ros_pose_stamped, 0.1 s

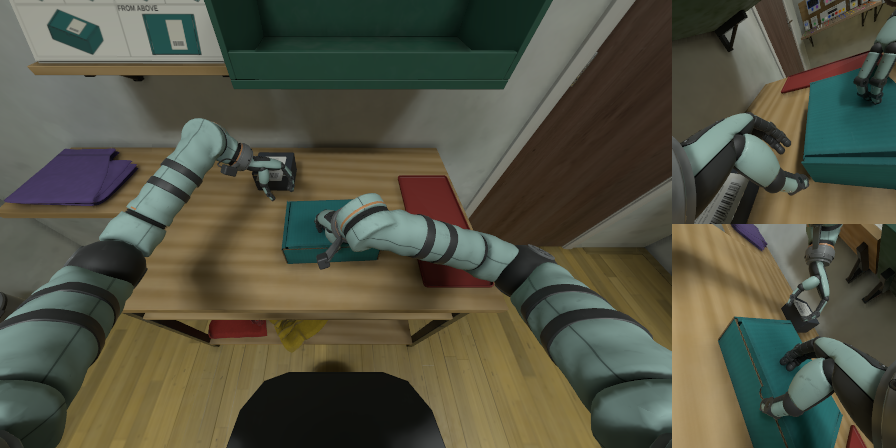R 454 18 873, 4 2 -100, 86 50 4, 52, tips 12 10 105, 18 74 106, 4 74 105. L 597 144 886, -24 -24 -94, -61 79 -4, 40, tips 13 -9 104, 18 -62 105, 3 -61 105. Base. Head 0 43. Camera 168 1 1313, 60 0 -80, 0 -100 0
right_pose: {position: {x: 0.4537, y: 0.0178, z: 0.8734}, orientation: {x: 0.497, y: 0.867, z: 0.016, w: 0.011}}
right_gripper: {position: 0.0517}
right_thumb: {thumb_x: 0.0118, thumb_y: 0.0097, thumb_z: 0.1045}
right_index: {index_x: 0.0178, index_y: 0.0737, index_z: 0.1056}
right_middle: {middle_x: 0.0038, middle_y: 0.0743, middle_z: 0.1050}
left_pose: {position: {x: 0.5970, y: 0.1439, z: 0.8856}, orientation: {x: 0.312, y: -0.934, z: 0.076, w: 0.156}}
left_gripper: {position: 0.0401}
left_thumb: {thumb_x: 0.0127, thumb_y: -0.0089, thumb_z: 0.1044}
left_index: {index_x: 0.0176, index_y: -0.0621, index_z: 0.1054}
left_middle: {middle_x: 0.0032, middle_y: -0.0611, middle_z: 0.1054}
base: {forward: 0.0000, left: 0.0000, turn_left: 0.000}
head: {pan: 0.001, tilt: 0.747}

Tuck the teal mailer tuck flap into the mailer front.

right_pose: {position: {x: 0.4511, y: 0.0140, z: 0.8630}, orientation: {x: 0.486, y: 0.874, z: -0.001, w: 0.002}}
right_gripper: {position: 0.0563}
right_thumb: {thumb_x: 0.0128, thumb_y: 0.0037, thumb_z: 0.1045}
right_index: {index_x: 0.0178, index_y: 0.0720, index_z: 0.1056}
right_middle: {middle_x: 0.0030, middle_y: 0.0744, middle_z: 0.1048}
left_pose: {position: {x: 0.6041, y: 0.1550, z: 0.8977}, orientation: {x: 0.384, y: -0.913, z: 0.107, w: 0.093}}
left_gripper: {position: 0.0341}
left_thumb: {thumb_x: 0.0127, thumb_y: -0.0109, thumb_z: 0.1044}
left_index: {index_x: 0.0176, index_y: -0.0591, index_z: 0.1054}
left_middle: {middle_x: 0.0032, middle_y: -0.0601, middle_z: 0.1054}
base: {forward: -0.0001, left: -0.0001, turn_left: 0.000}
